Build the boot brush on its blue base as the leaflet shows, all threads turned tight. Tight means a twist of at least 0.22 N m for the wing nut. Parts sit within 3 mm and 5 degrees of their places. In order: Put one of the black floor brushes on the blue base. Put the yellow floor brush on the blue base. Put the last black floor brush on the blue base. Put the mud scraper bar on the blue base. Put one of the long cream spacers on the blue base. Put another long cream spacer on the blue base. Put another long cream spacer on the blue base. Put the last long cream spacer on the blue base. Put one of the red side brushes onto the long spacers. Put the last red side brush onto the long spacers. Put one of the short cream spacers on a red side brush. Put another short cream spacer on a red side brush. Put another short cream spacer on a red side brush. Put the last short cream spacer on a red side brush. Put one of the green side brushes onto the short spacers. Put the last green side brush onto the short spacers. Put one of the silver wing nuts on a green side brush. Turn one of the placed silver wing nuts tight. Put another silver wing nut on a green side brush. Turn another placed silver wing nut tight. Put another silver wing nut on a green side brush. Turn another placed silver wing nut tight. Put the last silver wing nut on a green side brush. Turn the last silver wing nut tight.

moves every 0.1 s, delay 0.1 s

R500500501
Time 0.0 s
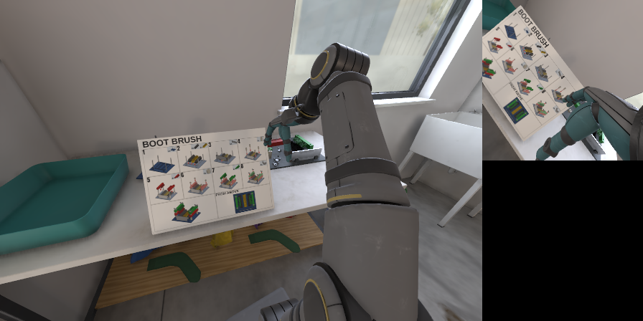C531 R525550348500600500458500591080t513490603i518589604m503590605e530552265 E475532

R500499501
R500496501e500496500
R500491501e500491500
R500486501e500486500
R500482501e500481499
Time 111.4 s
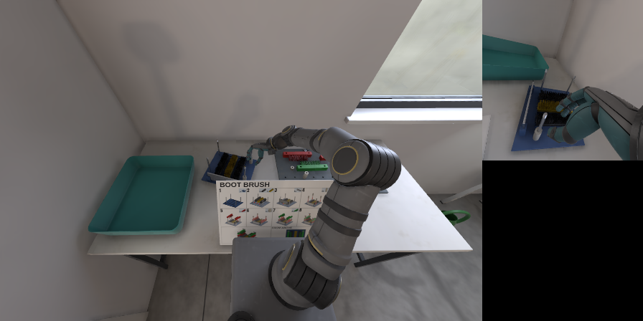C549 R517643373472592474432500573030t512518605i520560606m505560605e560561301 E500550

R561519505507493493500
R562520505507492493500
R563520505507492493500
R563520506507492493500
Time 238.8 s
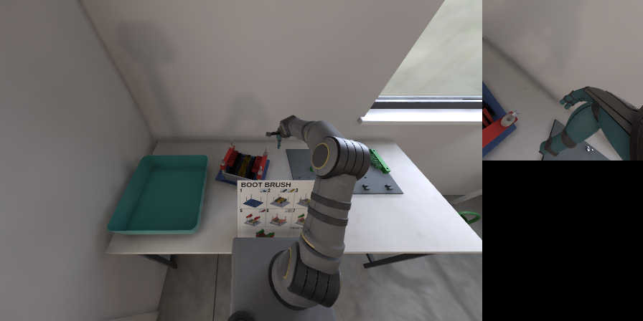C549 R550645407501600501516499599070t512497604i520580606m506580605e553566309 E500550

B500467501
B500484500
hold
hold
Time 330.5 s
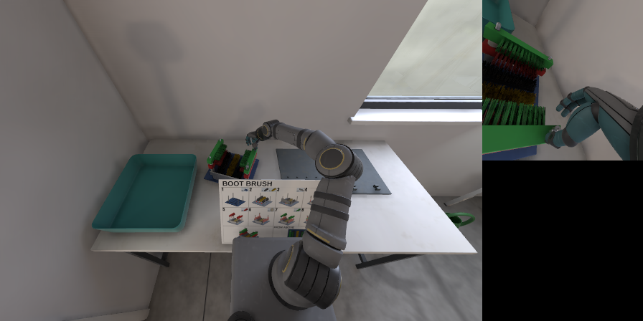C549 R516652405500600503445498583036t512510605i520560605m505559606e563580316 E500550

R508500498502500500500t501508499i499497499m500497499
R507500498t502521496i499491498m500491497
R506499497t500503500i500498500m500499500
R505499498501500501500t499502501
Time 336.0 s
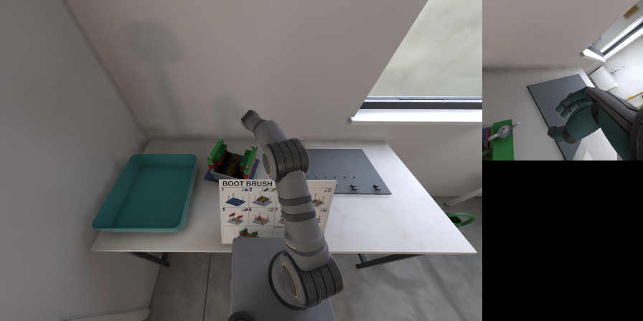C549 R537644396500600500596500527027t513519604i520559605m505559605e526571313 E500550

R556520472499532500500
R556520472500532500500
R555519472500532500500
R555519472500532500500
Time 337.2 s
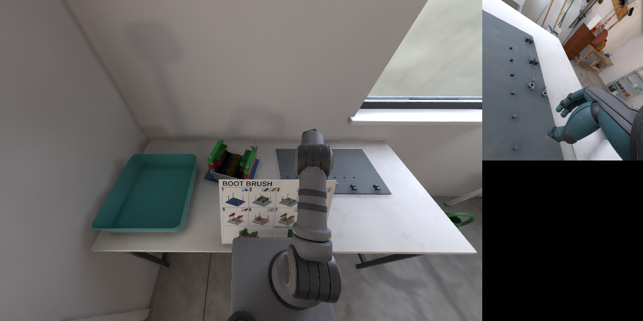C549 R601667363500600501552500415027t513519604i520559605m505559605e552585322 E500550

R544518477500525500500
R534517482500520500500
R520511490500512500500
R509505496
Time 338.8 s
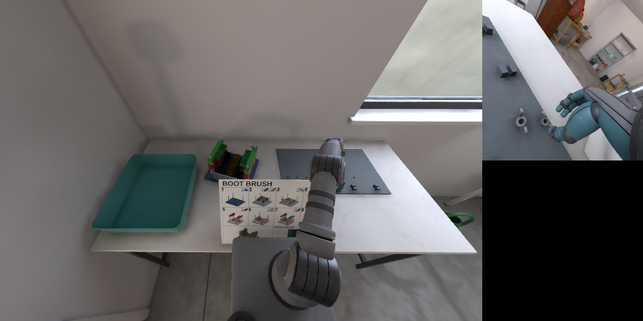C549 R614673356500600500527500404027t513519604i520559605m505559605e563594323 E500550

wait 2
R503509500
R506519501499501500500
R506524501
R504522500
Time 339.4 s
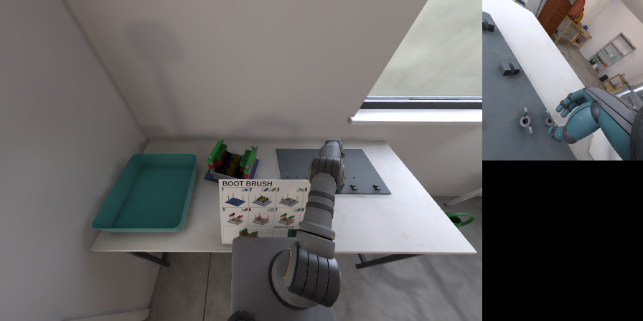C549 R616678357500600500526500404027t513519604i520559605m505559605e564597323 E500550

R501513500
R500506500
hold
R500501500
hold
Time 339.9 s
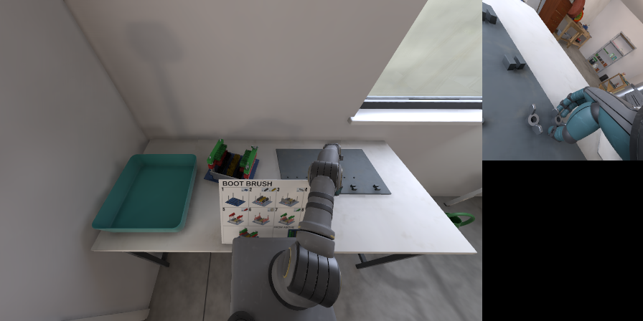C549 R616682357500600500526500403027t513520604i520559605m505559605e566603324 E500550

Rt500502500i500497500m500497500
Rt500505500i500495500m500495500
Ri500499500m500495500
Rt500505500m500495500
Rt500504500m500495500
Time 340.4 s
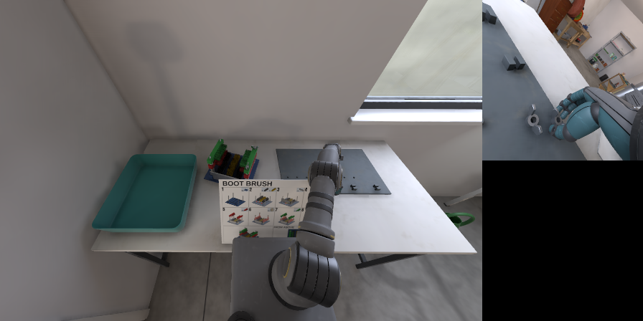C549 R616682357500600500526500403021t513523605i520558606m505554605e566603324 E500550

Rt500505500m500495500
Rt500505500m500495500
Rt500506500
Rt500507500
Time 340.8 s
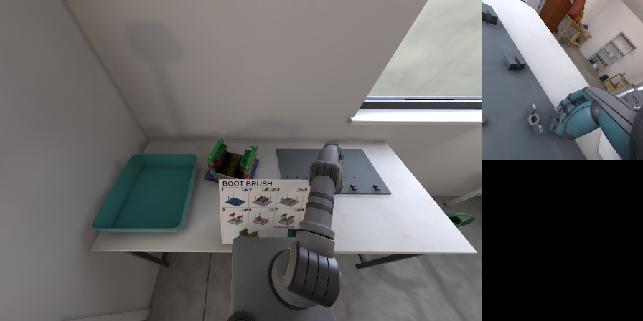C549 R616682357500600500526500403016t513525605i520558606m505549606e566602324 E500550

Rt500505498i500497499m500498498
Rt501508497i500495499m500496498
Rt501508497m500495498
Rt500508497
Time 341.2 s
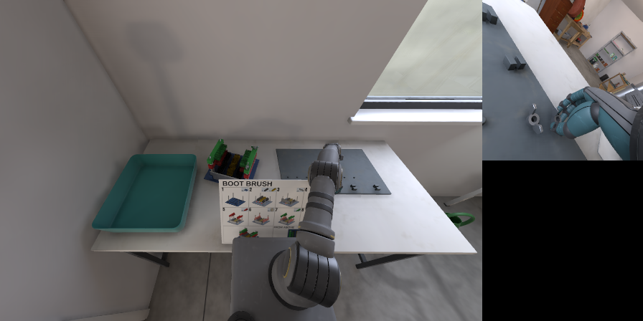C549 R616682357500600500526500403011t513528604i520555605m506548605e566602323 E500550

Rt500507498m499495498
Ri499499500
hold
hold
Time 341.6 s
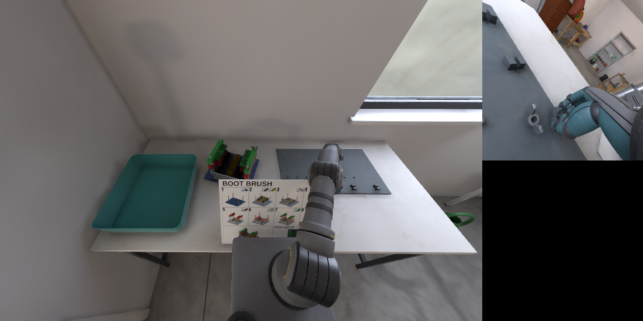C549 R616682357500600500526500403009t514529604i520553605m505548605e566603324 E500550

R496490500500498500500
R490480502500495500500e492476499
R476473505500489500500t499505499
R461473508500483500500t498502500i501501500m500496499
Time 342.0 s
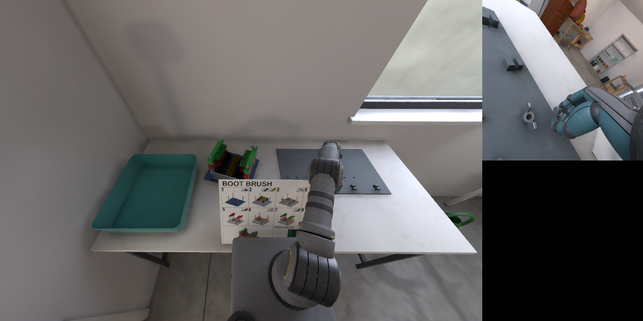C549 R614678357500600500530500405009t514529604i519553605m505548605e564599323 E500550

R446474510500476500500m500497499
R438475512500472500500t498503499
R435476512500470500500t499504498m500496498
R434476513499470500500t499505498i500499500
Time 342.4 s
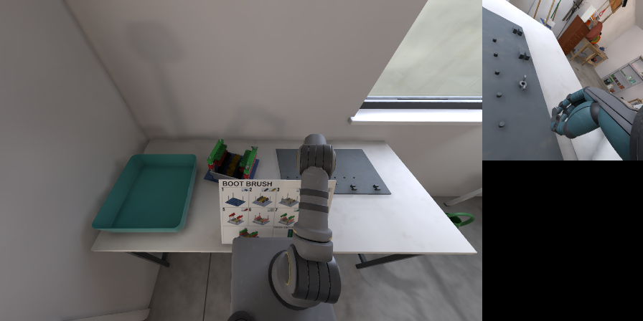C549 R591667362500600501562500421010t513528604i520554605m505548606e546578320 E500550

R434476513499470500500t499506498
R433476513499470500500m500495498
R433477513500470500500t499507499i499499500e475478479
R434477513500470500500
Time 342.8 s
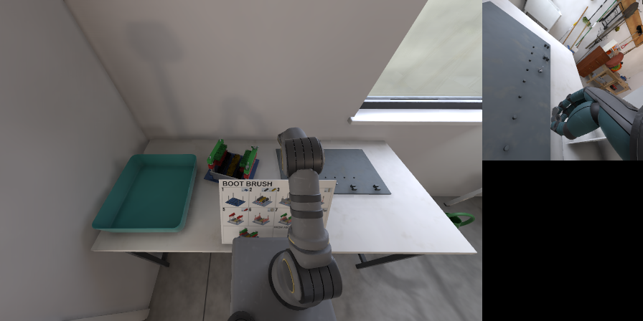C549 R570660366501600500585499447009t513528604i520553605m505548606e536570314 E500550

R435476513500470500500t499507498m500494497
R434476513500470501500i500498499m500493497
R434477513500471501500t499506498m500494497
R435478513500471500500t499503499i501500500m499495498
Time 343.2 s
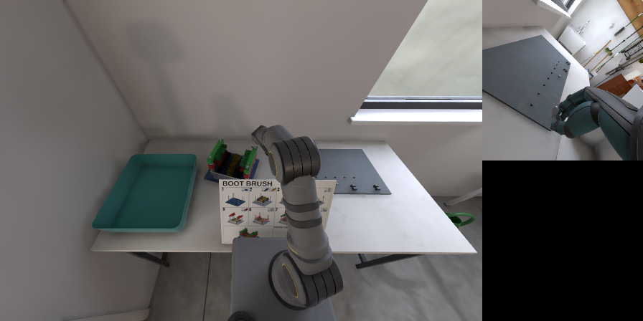C549 R545651371500600500599500483009t513529604i519552604m506548606e528564307 E500550

R435481513500470500500t499505499
R435484513500470500500
R434489513500470500500t499504499m500496498
R434494513500470500500
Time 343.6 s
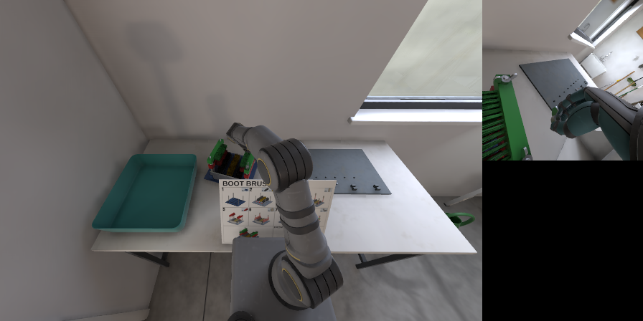C549 R520644376501600500598499522009t513528605i520553605m505548606e522562302 E500550

R432497514500469501500
R432499514500468501500
R432500514500468500500
R431502514500468500500t499506498i499500500m500495498
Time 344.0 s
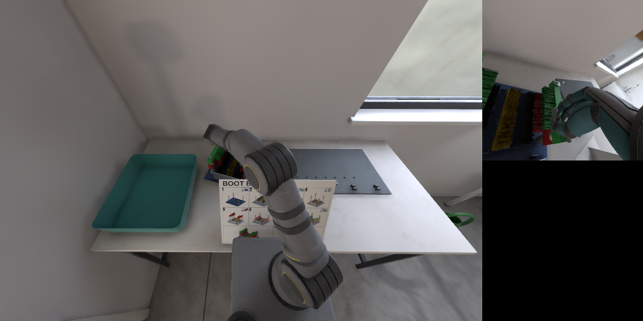C549 R494643381500600500581500558010t513528605i520553605m505548605e516565303 E500550

R432502514500469501500t499507498i499499500
R436503513500471501500
R448508511500476501500t499508498i500498500m499494498
R462513508501482501500m499494497
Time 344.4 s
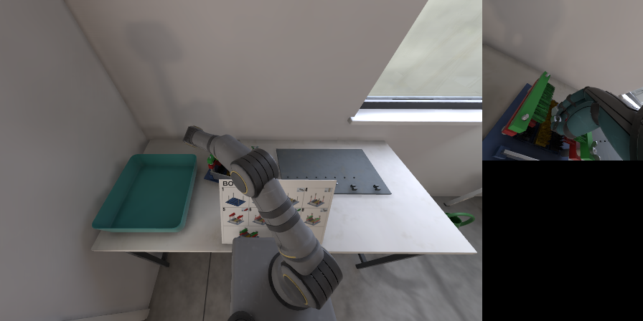C549 R470644386501600500553500585009t513528605i519553605m506548606e509573305 E500550

R480511505501489501500
Rm500493497
R500501501t499505499i500500499m500495498
hold
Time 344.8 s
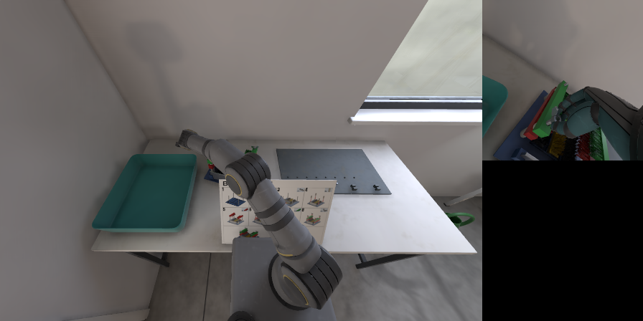C549 R462647387500600500541500591009t513529605i520552605m505547606e505578307 E500550

Rt499505498
Rt499504498i500501500m500496498
Rt499504499
R502499500
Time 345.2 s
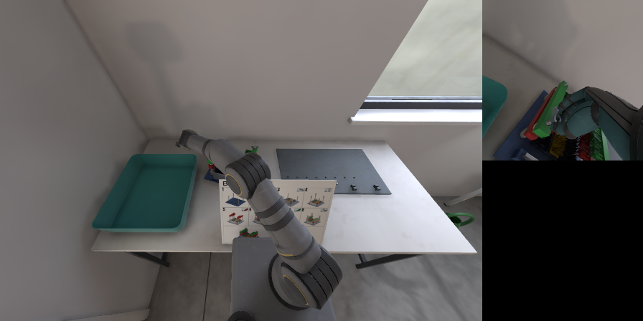C549 R462647387500600501541499591010t512528605i520553604m506547606e505578307 E500550

hold
R502499500
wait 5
R502500501499500500500
R502501502
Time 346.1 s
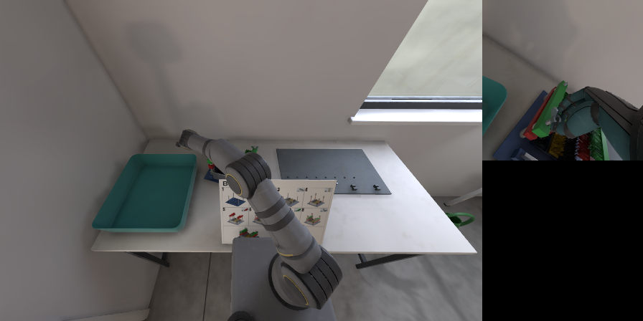C549 R462647387500600501541499591010t512528605i520553604m506547606e505578307 E500550

R502503502
R501504501
R501505500
R501505500
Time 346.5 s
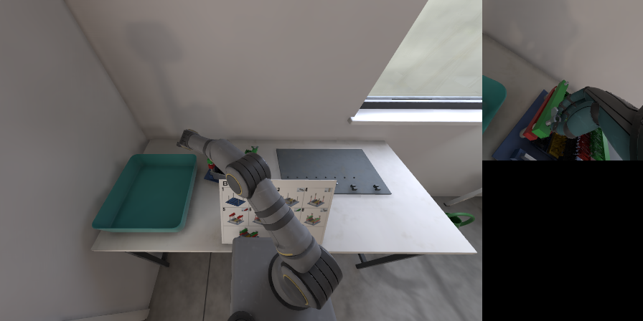C549 R463648388500600500542500591010t512528605i520553604m506547606e505579308 E500550

R501505500
R501505500
R501504500
hold
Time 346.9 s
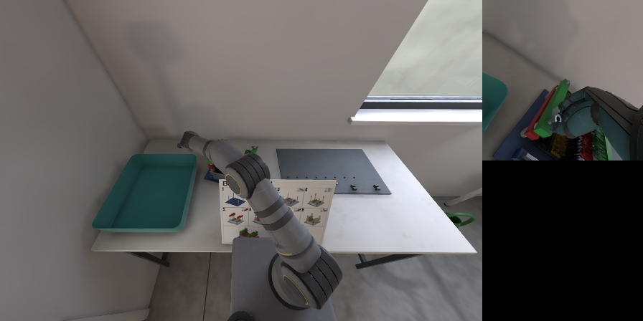C549 R462650388500600500541500591010t512528605i520553604m506547605e505579308 E500550

hold
hold
R501501500t501505499
R501503500
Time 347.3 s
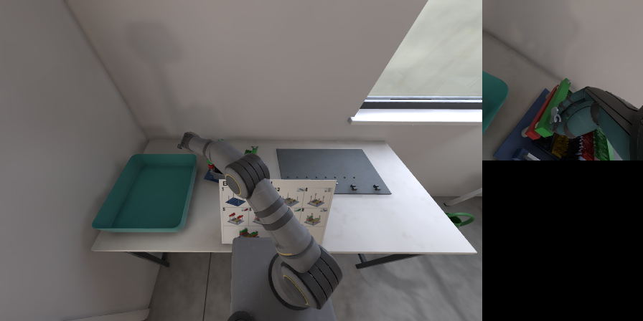C549 R462651388500600500541500591010t512528605i520553604m506547605e505580308 E500550

R501503500
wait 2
Rt500503499m500499499
R501498501t499500500m500500501
R500498501t500499500i500501500m500501500
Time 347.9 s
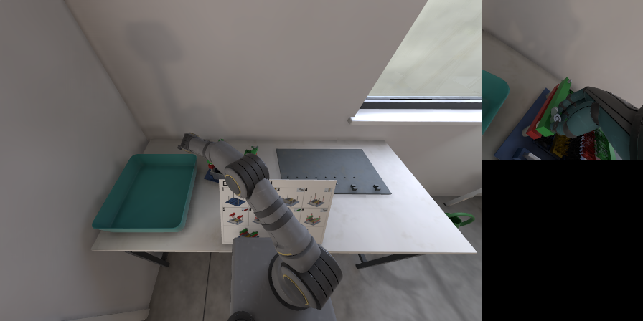C549 R462652388500600500541500591010t513527605i520553604m506547605e505580308 E500550

R497498501t500498500i500502500m500502500
R493498503t500498500i500503500m500503499
R488497507t500497500i500504500m500503500
R487498514t500492500i500509501m500512500
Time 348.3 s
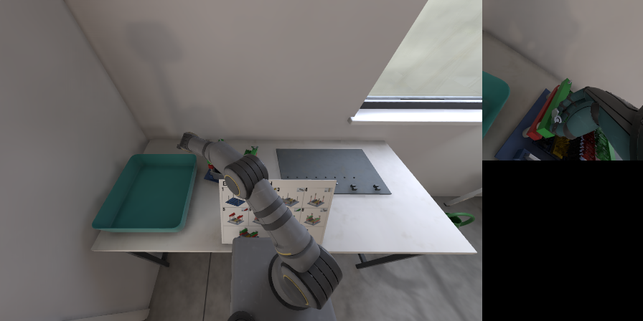C549 R461651388500600500542500591015t512525605i520555604m506550605e504581308 E500550

R489499520t500490499i500512501m500516499
R498499524502500501500m500511499
R507499525503500502500i500504500m500504500
R517498519503500502500i500499500
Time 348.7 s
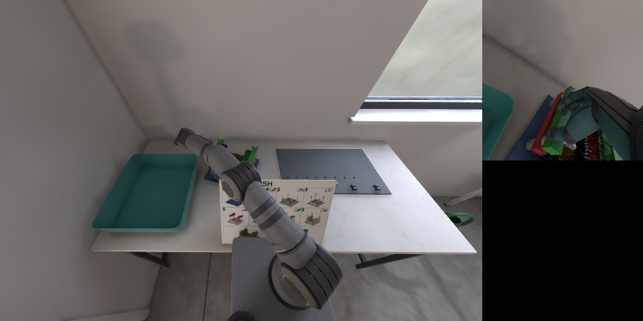C549 R457651395500600500541500591037t512516605i520567605m506564605e501592312 E500550

R522499512i500497500
R523499502i500497500
R522499495e515472498
R518499490
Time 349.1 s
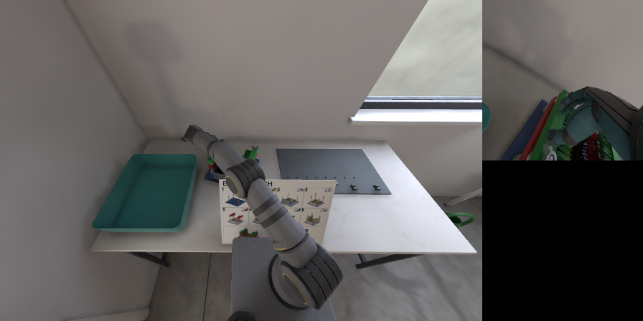C549 R464651400498600502541498591037t512514604i520565605m506564605e505589313 E500550

R514499489
R508499492
hold
hold
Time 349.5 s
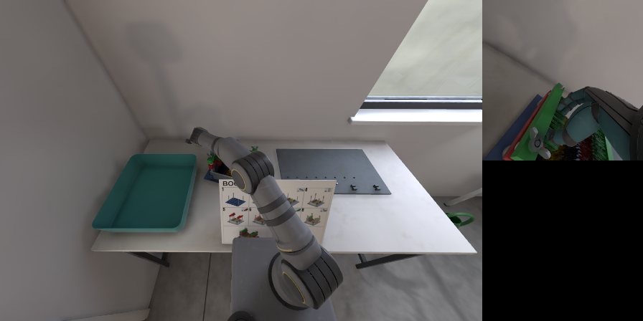C549 R469651396498600503541498591037t512514604i520564605m506564605e509581312 E500550

R501500500
hold
R501500499
R502499494500497500500
R502499489500495500500
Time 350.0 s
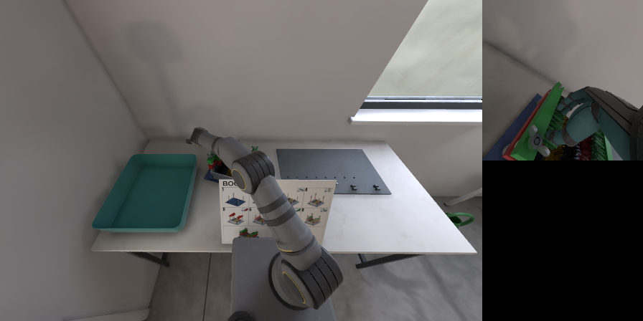C549 R469651396498600503541498591037t512514604i520564605m506564605e509581311 E500550

R499499485500493500500
R494500485500493500500
R488500488500492500500
R484500492500492500500
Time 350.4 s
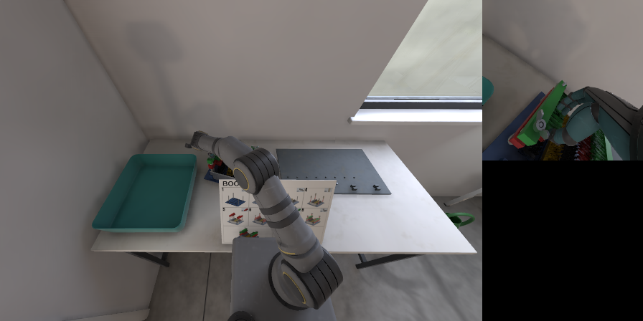C549 R467651391498600503532498595035t512516604i520564605m506564605e510575308 E500550

R482499498500492500500
R482499504500493500500t502498501
R485499509500493500500t503497501
R488500514500493500500
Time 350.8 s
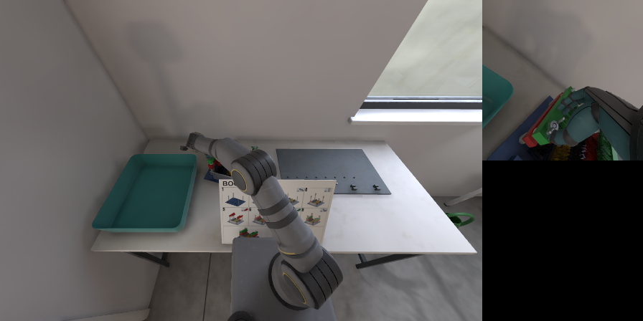C549 R461651391499600502524498597037t510514604i520564605m506564605e508577309 E500550

R495500517501493500500t505500500
R500500518501493500500
R507499516501493500500t504504500
R512500514500493500500t503506499
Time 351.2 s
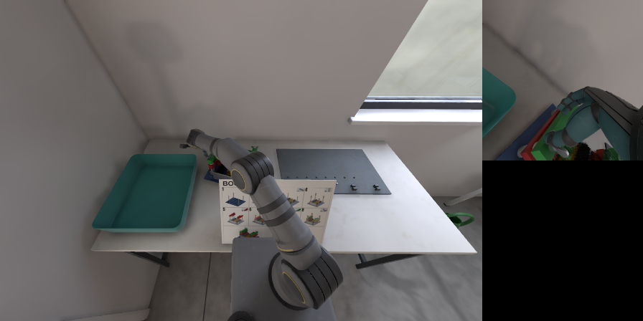C549 R459651396499600503514498599043t514509605i520564605m506564605e508581312 E500550

R516499509500492500500t501508499
R517499504500492500500t499508499
R517499496500492500500t497507499
R515500490500493500500t495505500
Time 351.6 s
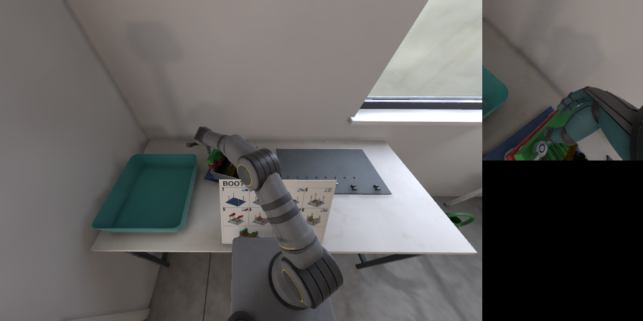C549 R464651399498600503505497600036t518515604i520564605m506564605e512580313 E500550

R511500486500493500500t494502500
R505501483500492500500t494499500
R498501483500492500500t495496500
R492500484500492500500t496494501
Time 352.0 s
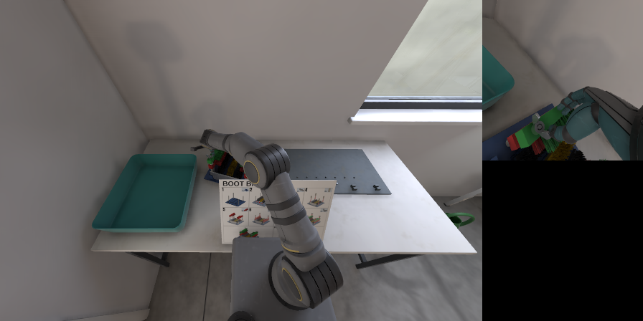C549 R466651394498600503495497600030t513521604i520564605m506564605e516573311 E500550

R487500488500493500500t498493501
R484499493500493500500t500493501
R482500499500493500500t502494501
R482499504500492500500t503495500
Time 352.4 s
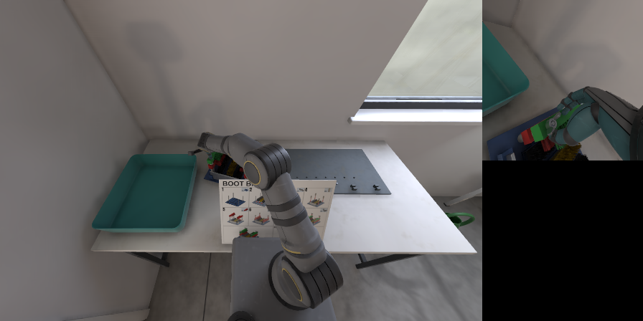C549 R461651390498600503486497599036t508516604i520564605m506564605e516572309 E500550

R486500510500492500500t504496500
R490499514500493500500t506499500
R496499517501493500500t506502500
R501499517501493500500t506506500
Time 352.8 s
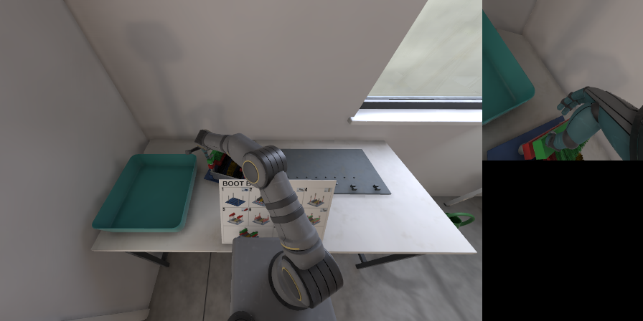C549 R456651394498600502476497597044t510507604i520564605m506564605e515576313 E500550

R508500515501493500500t504508500
R514500512500493500500t502510500
R517500507500493500500t499510500
R519499501500492500500t497509500
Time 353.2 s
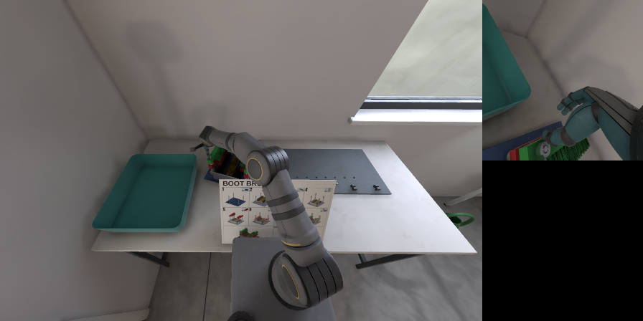C549 R458651398498600503467497594039t518512605i520564605m506564605e518580316 E500550

R518499494501492500500t495506500
R515500489500492499500t493503500
R509501485500493499500t493499500
R503501483500493500500t494496500
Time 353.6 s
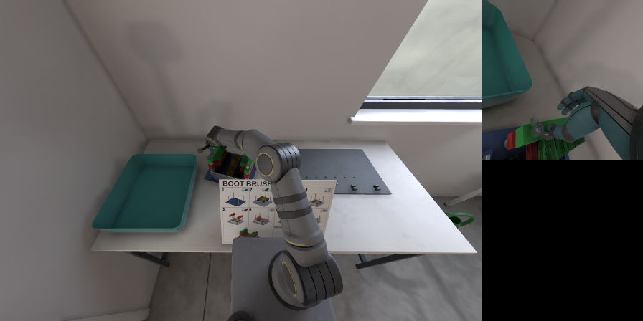C549 R463651396499600503458497590029t515522604i520564605m506564605e524576316 E500550

R496500482500492500500t496494500
R491500484500492500500t498492500
R486500489500492500500t501492500
R483500494500493500500t502493500
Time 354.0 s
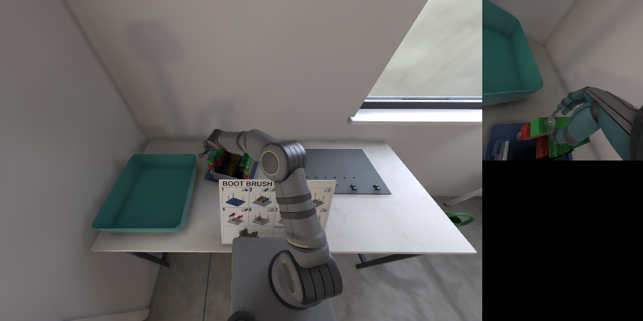C549 R461651390498600503449497586034t508518604i520564605m506564605e526573314 E500550

R483499500500493500500t504495500
R483499505500493500500t505497501
R487499511500492500500t507500501
R491499515500492500500t507503501
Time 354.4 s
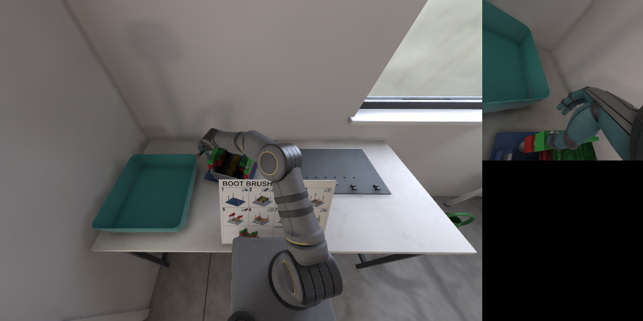C549 R455651390499600503441497581043t509508604i520564605m506564605e525576317 E500550

R498500516500493500500t506506500
R504500516500493500500t503509500
R510500514501493500500t501510500
R516500511501493500500t498510499
